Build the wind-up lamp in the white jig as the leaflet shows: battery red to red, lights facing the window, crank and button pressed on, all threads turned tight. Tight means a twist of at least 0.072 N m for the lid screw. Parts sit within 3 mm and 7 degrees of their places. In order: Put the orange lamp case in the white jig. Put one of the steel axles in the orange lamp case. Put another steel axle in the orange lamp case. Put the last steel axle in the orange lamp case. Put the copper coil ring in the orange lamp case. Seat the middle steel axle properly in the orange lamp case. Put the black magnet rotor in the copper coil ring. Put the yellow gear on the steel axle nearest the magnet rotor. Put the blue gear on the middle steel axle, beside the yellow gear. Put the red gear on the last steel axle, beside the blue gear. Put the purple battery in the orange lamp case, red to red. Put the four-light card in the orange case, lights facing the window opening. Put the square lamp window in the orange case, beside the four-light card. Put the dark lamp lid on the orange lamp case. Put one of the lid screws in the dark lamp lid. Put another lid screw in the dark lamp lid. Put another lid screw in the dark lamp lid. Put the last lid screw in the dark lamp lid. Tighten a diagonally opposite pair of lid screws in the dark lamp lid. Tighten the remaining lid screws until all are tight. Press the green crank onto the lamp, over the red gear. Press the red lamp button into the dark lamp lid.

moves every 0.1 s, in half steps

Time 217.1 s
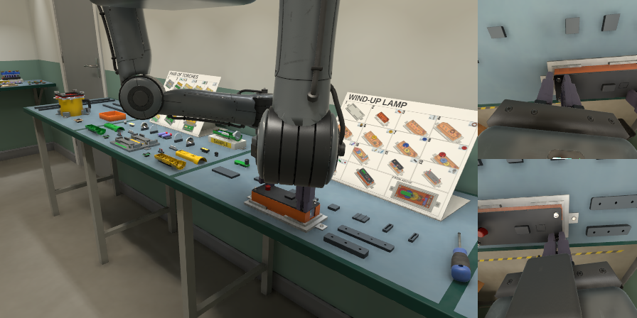C520 R539599438500600500578500438008e515532354 L520599476500600500549499413020e444533451

R499500498500616500500e498504526
R500500500500616500500
R498500501498614501500
R498500501501614502500
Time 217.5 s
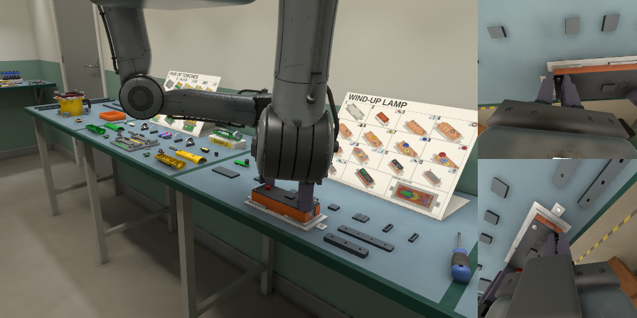C520 R539599438500600500489500401008e515533359 L520599476500600500549499413019e444532451

R498500501501616502500
R498500501500616500500e494500519
R498500501500616500500e499500503
R500500500500616500500e498500501
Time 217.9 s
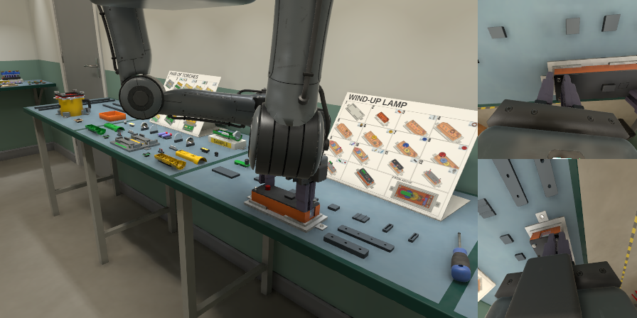C520 R539599438500600500422500437008e513533363 L520599476500600500549500413019e444532451

R500500500500616500500e498500501
R500500500500616500500e497500499
R500500500500616500500e497500499
R500500500500616500500e499500498
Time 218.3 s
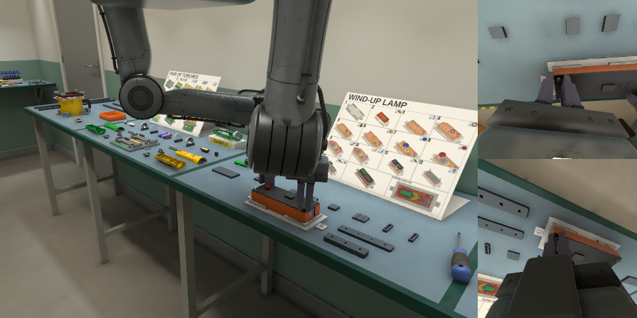C520 R539599438500600500405500532008e512533364 L520599476500600500549500413019e444532451

R500500500500590500500e501500497
R499500498500544500500
R499500498
hold
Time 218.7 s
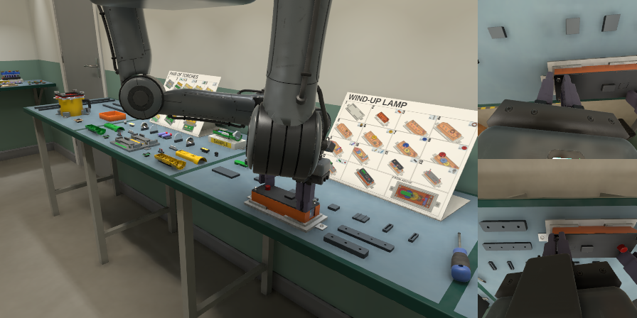C520 R539599438500600500419500559008e512533363 L520599476500600500549500413019e444532451

hold
L497504499
L497502499
L501500497
R500500500500500500510 L502498495500500500481
R500500500500500500508
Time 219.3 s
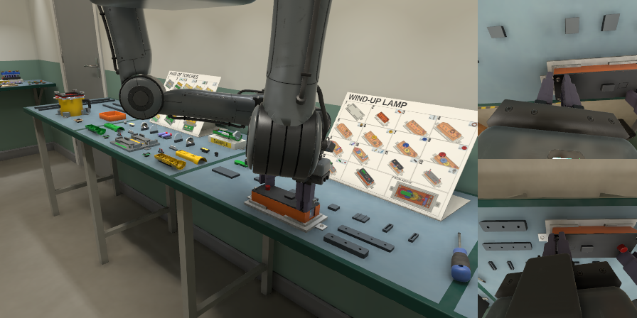C520 R539599438500600501419500559008e512533363 L520599476500600500549500413019e444533451

hold
hold
hold
hold
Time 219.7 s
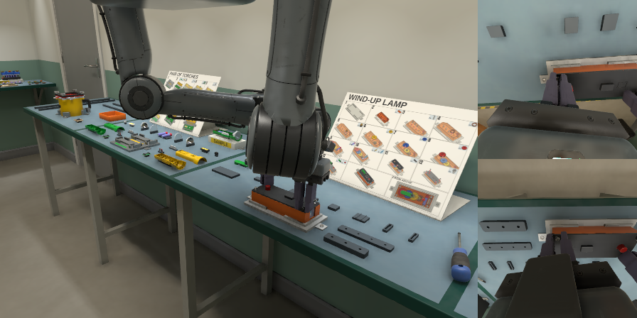C520 R539599438500600500419500559016e512533363 L520599476500600500549500413007e444532451

L500500500500508500500
L501502502500550500500
L500502500500594500500
L500500500500612500500
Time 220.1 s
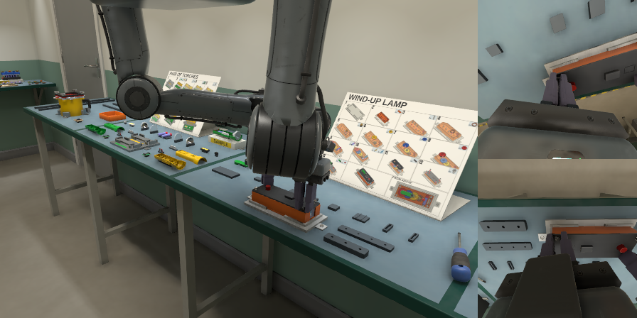C520 R539599438500600500419500559016e512533363 L520599476500600500514500401007e441533453

L500502500500618500500
L499502498500618500500
L499502498500616500500
L499502498500616500500
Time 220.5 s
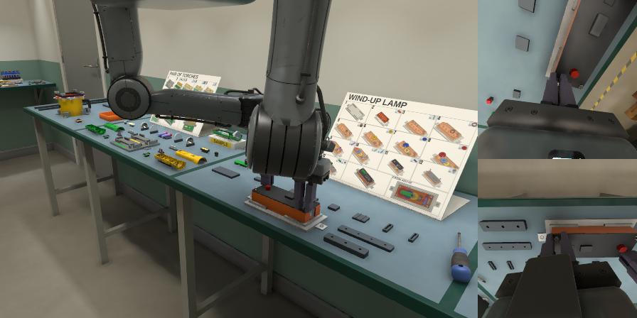C520 R539599439500600501419500559016e512533363 L520599476500600500439500421007e435533456

R501500497 L499502498500614500500
L499502498500614500500
L499502498500616500500
L499502498500616500500
